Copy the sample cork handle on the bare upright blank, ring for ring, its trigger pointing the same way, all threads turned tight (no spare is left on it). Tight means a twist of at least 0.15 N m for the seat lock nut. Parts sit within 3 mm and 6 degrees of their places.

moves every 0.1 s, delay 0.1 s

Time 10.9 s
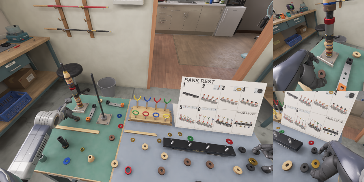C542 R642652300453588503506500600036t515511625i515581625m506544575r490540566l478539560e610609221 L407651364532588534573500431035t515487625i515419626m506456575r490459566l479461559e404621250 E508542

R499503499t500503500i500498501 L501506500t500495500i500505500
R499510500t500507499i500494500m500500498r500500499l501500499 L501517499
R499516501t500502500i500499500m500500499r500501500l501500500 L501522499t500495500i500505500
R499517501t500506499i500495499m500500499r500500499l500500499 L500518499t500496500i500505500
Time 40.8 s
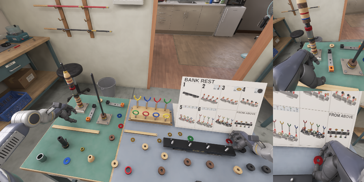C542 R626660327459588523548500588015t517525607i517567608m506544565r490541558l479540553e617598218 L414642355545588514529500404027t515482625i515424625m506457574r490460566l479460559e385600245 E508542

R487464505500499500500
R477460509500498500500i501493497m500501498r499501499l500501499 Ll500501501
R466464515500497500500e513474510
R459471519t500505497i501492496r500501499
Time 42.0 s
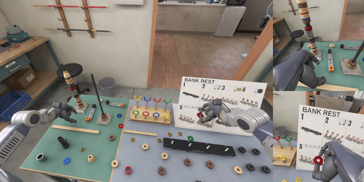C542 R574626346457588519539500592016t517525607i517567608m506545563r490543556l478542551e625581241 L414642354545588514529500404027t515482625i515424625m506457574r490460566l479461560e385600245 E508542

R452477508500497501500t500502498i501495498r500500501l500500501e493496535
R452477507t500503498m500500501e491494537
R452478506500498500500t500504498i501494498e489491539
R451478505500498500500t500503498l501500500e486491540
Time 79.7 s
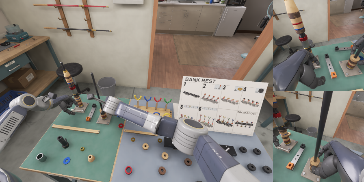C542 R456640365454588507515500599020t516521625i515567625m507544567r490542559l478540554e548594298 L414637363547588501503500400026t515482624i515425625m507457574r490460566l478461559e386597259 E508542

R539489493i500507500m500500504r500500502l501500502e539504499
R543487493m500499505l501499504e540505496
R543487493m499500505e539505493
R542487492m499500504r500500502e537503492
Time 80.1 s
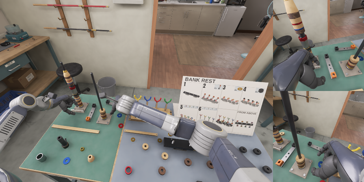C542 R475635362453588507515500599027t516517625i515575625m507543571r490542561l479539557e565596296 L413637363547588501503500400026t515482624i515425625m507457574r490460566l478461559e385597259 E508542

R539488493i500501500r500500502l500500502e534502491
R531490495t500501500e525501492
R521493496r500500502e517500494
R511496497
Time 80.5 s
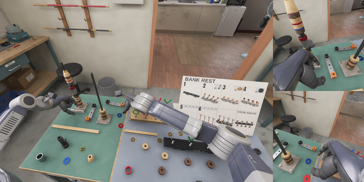C542 R487631360453588507515500599027t516518625i515576625m506544574r490542563l478539559e577597292 L413637363547588501503500400026t515482624i515425625m507457574r490460566l478461559e385597259 E508542

hold
Rr500499501
hold
R502498499r500499501
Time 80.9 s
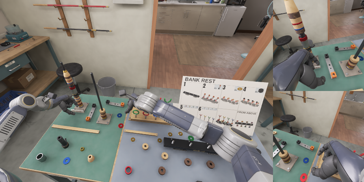C542 R489630360454588507515500599027t516518625i515576625m506544574r490541565l478539559e578597292 L413637363547588501503500400026t515482624i515425625m507457574r490460566l478461559e385597259 E508542

R509491497500502500500r500499501
R519485495501503500500
R534487492501505500500
R547493489500506500500e532505480
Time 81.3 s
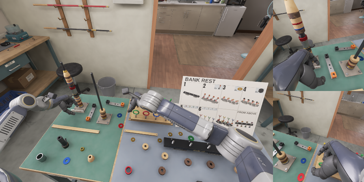C542 R500625358454588510520499598027t516518625i515576625m506544574r490540566l478539559e584598289 L413637363547588501503500400026t515482624i515425625m507457574r490460566l478461559e385597259 E508542

R553497488500507500500e535505475
R553500488500507500500e533507471
R552501488499506500500e530507469
R550500489499505500500e527506468
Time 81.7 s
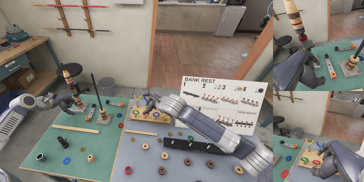C542 R520625353455588514529499596027t516518625i515576625m506544574r490540566l478539559e598601276 L413637363547588501503500400026t515482624i515425625m507457574r490460566l478461559e385597259 E508542

R541499491e521503474
R529500493e515501481
R515500496
hold
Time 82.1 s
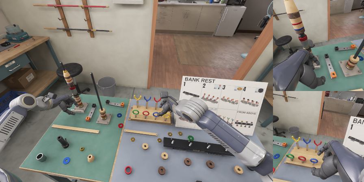C542 R533625351455588515531500595027t516518625i515576625m506544574r490540566l478539559e605602267 L413637363547588501503500400026t515482624i515425625m507457574r490460566l478461559e385597259 E508542

hold
hold
hold
B499503500
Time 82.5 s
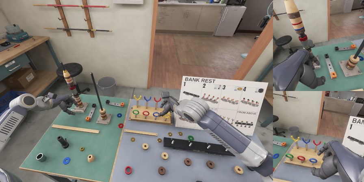C542 R533625351455588515531500595027t516518625i515576625m506544574r490540566l478539559e605602267 L413637363547588501503500400026t515482624i515425625m507457574r490460566l478461559e385597259 E508542

B497510500
B495521500
B492533500
B489543499
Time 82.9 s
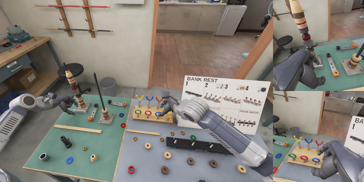C542 R532625351455588515531500595027t516518625i515576625m506544574r490540566l478539559e606602267 L412636363546589501503500400026t515482624i515425625m507457574r490460566l478461559e386597259 E508542

B487551499
B486556500
B486559500
B486560499
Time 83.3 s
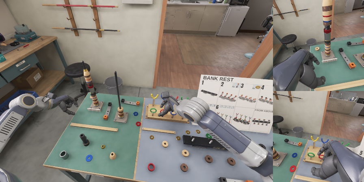C542 R533625351455588515531500595027t516518625i515576625m506544574r490540566l478539559e605602267 L413637363547588501503500400026t515482624i515425625m507457574r490460566l478461559e385597259 E508542

B485559499
R501500499 B486556499
B487550499
B489543500
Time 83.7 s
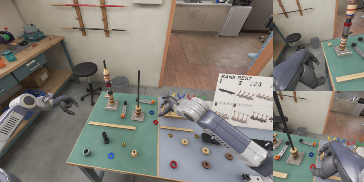C542 R533625351456588515531500595027t516518625i515576625m506544574r490540566l478539559e608602267 L414637363547588501503500400026t515482624i515425625m507457574r490460566l478461559e389597259 E508542

B492534500
B495523500
B497511500
hold
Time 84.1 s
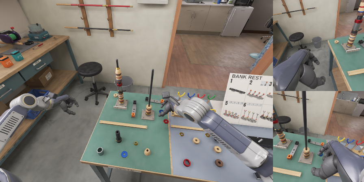C542 R534625351456588515531500595027t516518625i515576625m506544574r490540566l478539559e607602266 L414637363547588501503500400026t515482624i515425625m507457574r490460566l478461559e387597259 E508542

hold
hold
hold
hold
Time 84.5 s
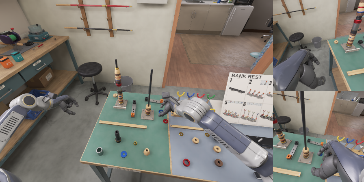C542 R533626351455588515531500595027t516518625i515576625m506544574r490540566l478539559e604602267 L413637363547588501503500400026t515482624i515425625m507457574r490460566l478461559e384597259 E508542

hold
hold
hold
E497500
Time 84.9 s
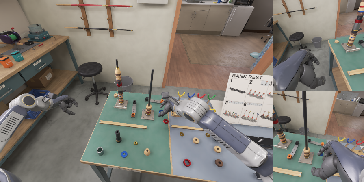C542 R533625351455588515531500595027t516518625i515576625m506544574r490540566l478539559e605602267 L413637363547588501503500400026t515482624i515425625m507457574r490460566l478461559e385597259 E508542

E480503
E453507
E431511
E427512
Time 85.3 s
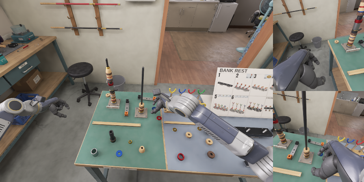C544 R508625355453588506512500599027t516518625i515576625m506544574r490540566l478539559e595601287 L388636344546588510523500403026t515482624i515425625m507457574r490460566l478461559e381597236 E496544

E447509
hold
hold
hold
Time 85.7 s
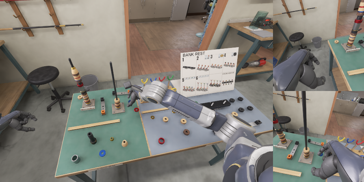C545 R490624355453588499498500600027t516518625i515576625m506544574r490540566l478539559e586601300 L373635328544588516536500407026t515482624i515425625m507457574r490460566l478461559e381596220 E488545

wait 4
Rt499498500i499503501
Rt499490501i499512502
Rt499479501i499521501
Rt500474499i500521499
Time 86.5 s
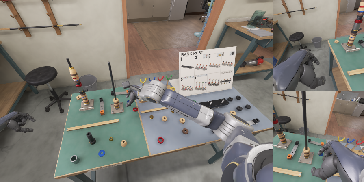C545 R490624355453588499498500600036t515513625i514584627m506544574r490540566l478539559e585601300 L372635327544588517536500407026t515482624i515425625m507457574r490460566l478461559e381596219 E488545

Rt501480497i501517497
hold
hold
hold
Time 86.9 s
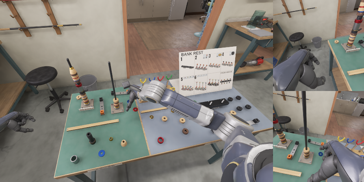C545 R490624355453588499498500600071t516488623i515605624m506544574r490540566l478539559e585601300 L372635327544588517536500407026t515482624i515425625m507457574r490460566l478461559e381596219 E488545

hold
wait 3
R501505506501496498500t500512502i500489502 L511500495500496500500t500501500i500499500
R500511513502492495500t500516500i500484500 L523502491500491500500
R500516519502489492500t500516497i500485497 L535503487500486500500
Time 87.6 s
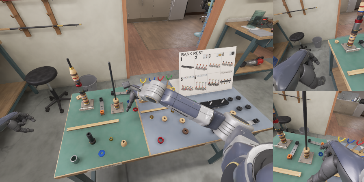C545 R490626358455589498494499600062t516494624i515599625m506544574r490540566l478539559e585599302 L375636326543588518540499408026t515482624i515424625m507457574r490460566l478461559e383598215 E488545

R499519523503486491500t500511492i500489490 L543504484500484500500
R499521526503485491500t500512484i501488484 L546504483500483500500
R499522526503485490500t500509486i501489486e488485516 L546504484500482500500
R499522526504485490500t500507494i500496497e485485516 L546504484500482500500
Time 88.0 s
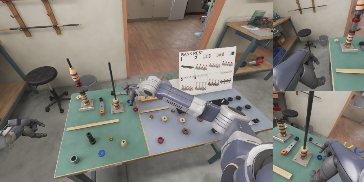C545 R489635368469595493473498596034t516513613i516579612m506544574r490540566l478539559e581593308 L393638320537588528561500421027t515482624i515424625m507457574r490460566l478461559e393607205 E488545

R499522525504485491500t499503499i499499500m500500499r500500499e482488514 L546504484500482500500e532528494
R499524525503486491500t500502498i500498499m500500501r500501500 L545504484499482500500e520516498
R499525524503488492500i500499497r500501500 L545505483499482500500e507508504
R500524519503493495500t501502498i501499498r500500501 L545506483499482500500e499506513
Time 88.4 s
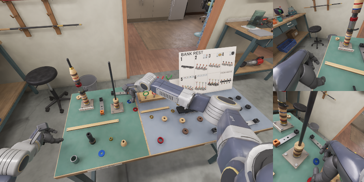C545 R489646379485599492452500588027t516517608i516575609m506544574r490540566l478539559e572589314 L412640313528588538580500441027t515482624i515424625m507457574r490460566l478461559e403616203 E488545

R501522513t500500499i500498499 L546506484499482500500e496508526
R501513506t500502500i501495499m500500498r500500499 L547506486499484501500e498511539
R501504501500500500500t500501500i500499500m500500499r499500500 L545506489499486501500e510518542
Rt500503499i500498499r500500499 L536505497499491500500e521521533
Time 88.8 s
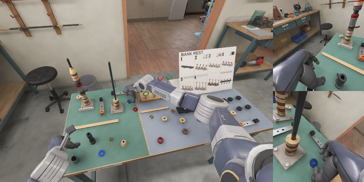C545 R489654385488599493448500586024t516519606i517572607m506544574r490540566l478539559e568591315 L432641307517588544593500463027t515482624i515424625m507457574r490460566l478461559e404621217 E488545

Rt501501500i500502500m500500501r500500501 L525504505e524518521
L513503504e515511510
Rt500499500 Le506504503
hold
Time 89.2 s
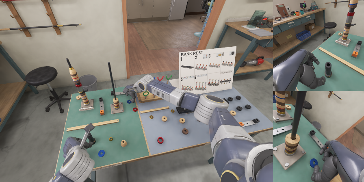C545 R489654384488599493448500586023t517520606i517574607m506544574r490540566l478539559e568591315 L441642308515588545595500468027t515482624i515424625m507457574r490460566l478461559e410625222 E488545

hold
hold
hold
R499500499 L499501499
hold
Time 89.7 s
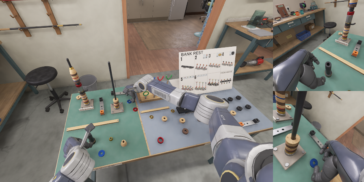C545 R489654384488599493448500586024t516520606i517574607m506544574r490540566l478539559e568591315 L441643308515588544595500468027t515482624i515424625m507457574r490460566l478461559e410625222 E488545

R499499498
hold
hold
hold
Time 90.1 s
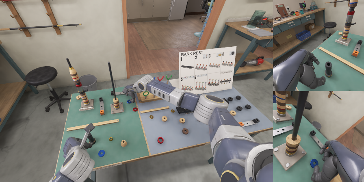C545 R489654384488599493448500586024t516520606i517574607m506544574r490540566l478539559e568591315 L441643308515588544595500468027t515482624i515424625m507457574r490460566l478461559e410625222 E488545

R501507499
R502514499
R501517498
R501516498
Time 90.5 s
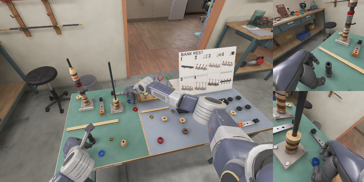C545 R489659384488599493448500586024t516520606i517574607m506544574r490540566l478539559e567593314 L441643308515588544595500468027t515482624i515424625m507457574r490460566l478461559e410625222 E488545

R501511499
R501506499
R500502499
hold
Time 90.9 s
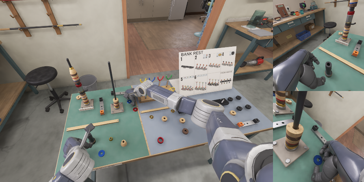C545 R490662384488599493448500586024t516520606i517574607m506544574r490540566l478539559e566595313 L441643308515588544595500468027t515482624i515424625m507457574r490460566l478461559e410625222 E488545

hold
Rt500503500i500496500
R500499499t500504500i500495500
hold
Rt501503500i501495500
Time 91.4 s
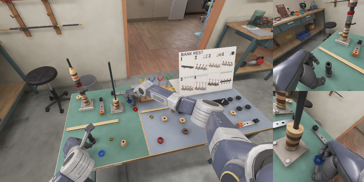C545 R489662384488599493448500586019t516523606i517570607m506544574r490540567l478539559e566595313 L441643308515588544595500468027t515482624i515424625m507457574r490460566l478461559e410625222 E488545

Rt501503500i501495500
hold
Rt500498500i499500500
Rt500501499i500498499m500500499r500500499
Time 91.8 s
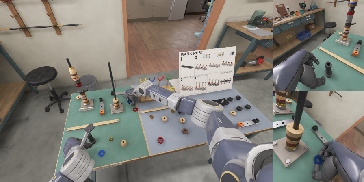C545 R489662384488599493448500586017t517524606i517567608m506544574r490540566l478539559e566595313 L441643308515588544595500468027t515482624i515424625m507457574r490460566l478461559e410625222 E488545

Rt500504499i501496498m500500497r500500497l501500497
Rt500505499i501494498
Rt500506498i501494498m500500497r500500497
Ri501493498m501500497r500500497l501500498
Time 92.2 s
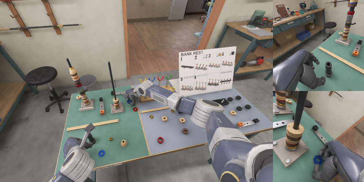C545 R489662384488599493448500586015t517525607i518567608m506544571r490540563l479539556e566595313 L441643308515588544595500468027t515482624i515424625m507457574r490460566l478461559e410625222 E488545

Rm501500497r500500497l501501498
Rm500500497r500500497l500500498
Rm500500497r500500497l500500498
hold
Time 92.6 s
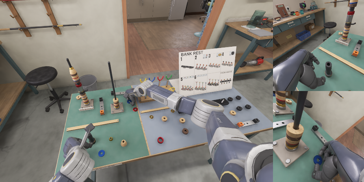C545 R489662384488599493448500586015t517525607i518567608m506544567r490540559l479539553e566595313 L441643308515588544595500468027t515482624i515424625m507457574r490460566l478461559e410625222 E488545

Rm500500497r500501497l500501498
hold
hold
Rm500501498r499501499l500501499
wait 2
Rr500501499l500501499
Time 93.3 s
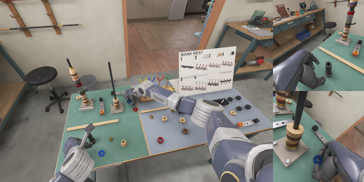C545 R489662384488599493448500586016t517525607i518567608m506545563r490542556l478542551e566595313 L441643308515588544595500468027t515482624i515424625m507457574r490460566l478461559e410625222 E488545

hold
R500498499
R500488499
R500474499500501501500
R499460498500503501500e510482506
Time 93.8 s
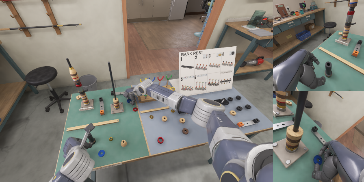C545 R489655384487599493449500586016t517525607i518567608m506545563r490542556l478542551e567593313 L441643308515588544595500468027t515482624i515424625m507457574r490460566l478461559e410625222 E488545

R499451496500504500500e510477508
R497447494500505499500e508476508
R496447493500505500500e505476508
R494447492500505500500e502475508
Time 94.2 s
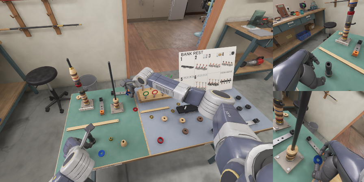C545 R488635382487599494455499589016t517525607i518567608m506545563r490542556l478542551e572583317 L440643308515588544595500468027t515482624i515424625m507457574r490460566l478461559e410625222 E488545

R494447492500505500500e500473508
R494448492500504500500
R494448492499504500500
R494448492499505500500
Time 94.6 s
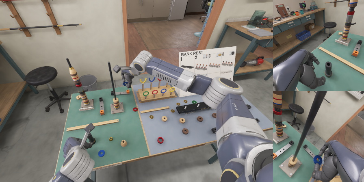C545 R485612379487599495462499592016t517525607i518567608m506545563r490542556l478542551e571572320 L441643308515588544595500468027t515482624i515424625m507457574r490460566l478461559e410625222 E488545

R494448492500505500500e492471506
R495448492500505500500e492468505
R495447491500504500500e490468503
R493449491500504500500e487469503
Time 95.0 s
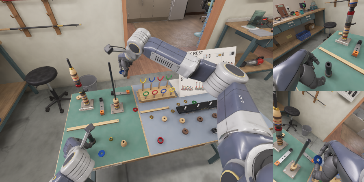C545 R483589376486599496469499595016t517526607i518567608m506545563r490542556l478542551e568559322 L440643308515588544595500468027t515482624i515424625m507457574r490460566l478461559e410625222 E488545

R491452492500504500500
R489464492
R488478492
R492489496
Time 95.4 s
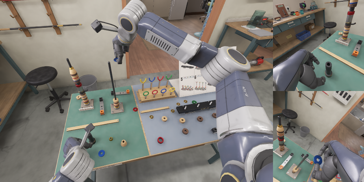C545 R478573373486599497472499596016t517526607i518567608m506545563r490542556l478542551e562550323 L441643308515588544595500468027t515482624i515424625m507457574r490460566l478461559e410625222 E488545

hold
R501500499
hold
hold
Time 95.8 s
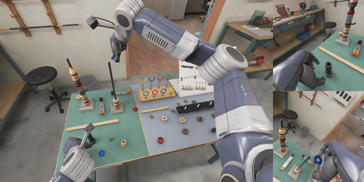C545 R477573373486599497472499596016t517526607i518567608m506545563r490542556l478542551e562549323 L441643308515588544595500468027t515482624i515424625m507457574r490460566l478461559e410625222 E488545

hold
hold
R501500499
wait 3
R494500496
R488500492
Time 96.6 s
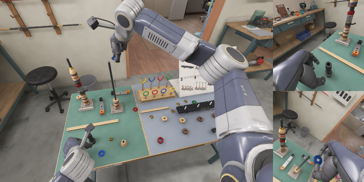C545 R477573373486599497472499596016t517526607i518567608m506545563r490542556l478542551e561549323 L441643308515588544595500468027t515482624i515424625m507457574r490460566l478461559e410625222 E488545

R485500491
R486500491
R491501495
R495503498500500500500
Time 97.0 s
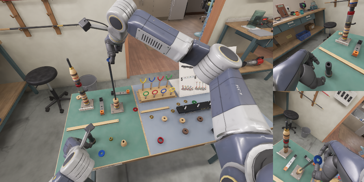C545 R471573370486599496472500596016t517526607i518567608m506545563r490542556l478542551e557549323 L441643308515588544595500468027t515482624i515424625m507457574r490460566l478461559e410625222 E488545

R499504500
R501504501
R502503501
R502503501
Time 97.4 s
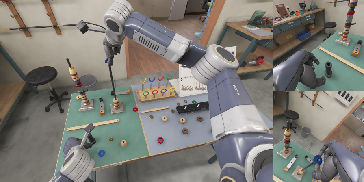C545 R470575370486599496472500596016t517526607i518567608m506545563r490542556l478542551e556550323 L441643308515588544595500468027t515482624i515424625m507457574r490460566l478461559e410625222 E488545

R501503501
R501504500e501499500
R500505499
R500506499
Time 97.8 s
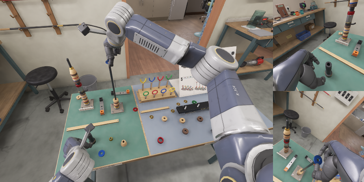C545 R471577371486599496472500596016t517525607i518567608m506545563r490542556l478542551e557551324 L441643308515588544595500468027t515482624i515424625m507457574r490460566l478461559e410625222 E488545

R501504499
R501501499
hold
hold
R501502499498500506500
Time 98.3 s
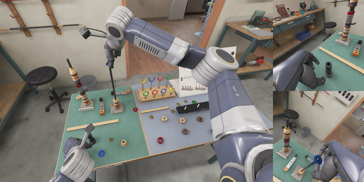C545 R470579371486599496472500596016t517525607i518567608m506545563r490542556l478542551e557551324 L441643308515588544595500468027t515482624i515424625m507457574r490460566l478461559e410625222 E488545

R501504499496500512500
R501504499495500515500
R501504499495500515500
R501505499496500515500
